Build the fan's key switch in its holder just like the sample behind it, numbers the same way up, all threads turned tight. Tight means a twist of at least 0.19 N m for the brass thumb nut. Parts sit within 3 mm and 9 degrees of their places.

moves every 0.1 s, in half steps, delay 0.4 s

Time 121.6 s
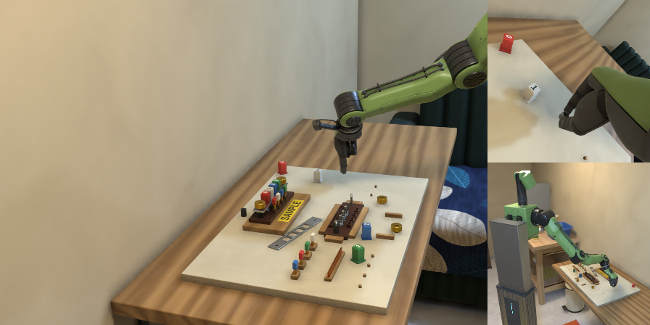C520 R560650647505600504508496600001t516537625i516561626m507544569r490541561e624578610

R486488414494558488500
R487486404496558486500
R487486398498556486500
R487484396502550484500
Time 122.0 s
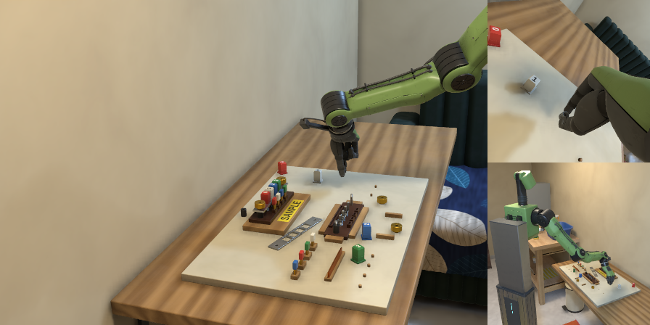C520 R558649637508600497537500593001t516537625i516561626m507544569r490541561e615578602

R487486400504542486500
R490500416510526500500
R496514438516512514500
R503528466513504520500
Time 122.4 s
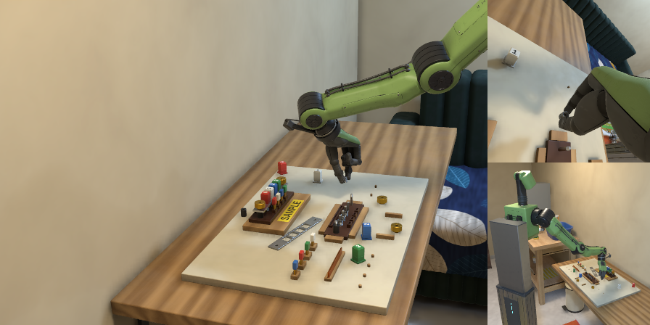C520 R556645617513599490572497569001t516537625i516561626m507544569r490541561e599574590

R502532486509502520500
R500524498506502512500
R496512498502500504500
hold
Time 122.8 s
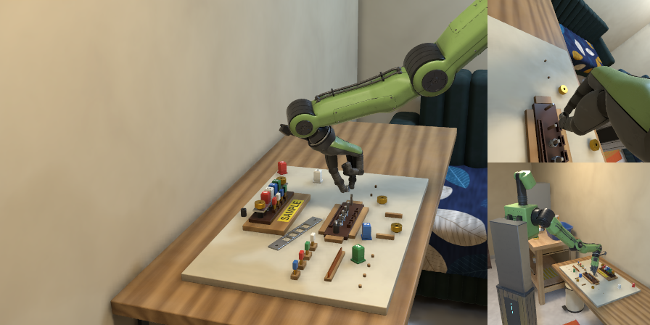C520 R554644599512599494585493552001t516537625i516561626m507544569r490541561e596575580

hold
hold
hold
R498502502
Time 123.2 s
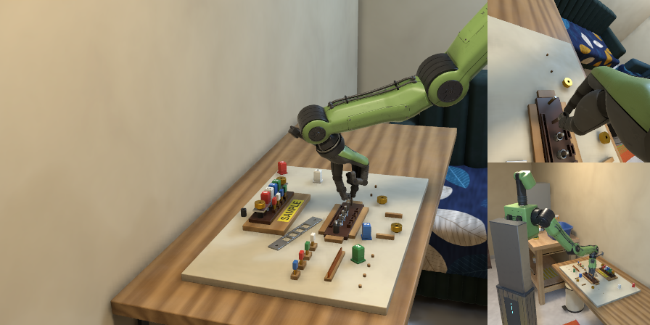C520 R555648598502600499586499551001t516537625i516561626m507544569r490541561e601579580

hold
hold
hold
R498506500
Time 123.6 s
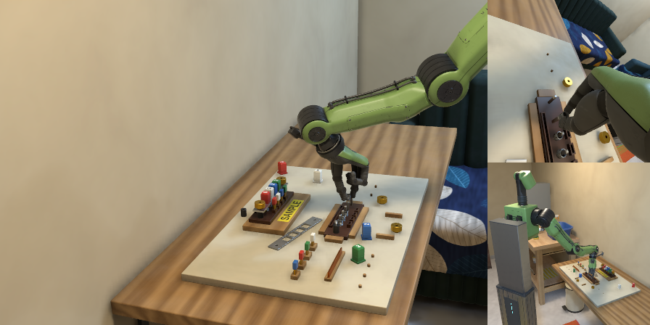C520 R555648597502600498586499551001t516537625i516561626m507544569r490541561e601579580

R498510500
R498510500
R498510498500500502500
R496510498500502502500
R498510498
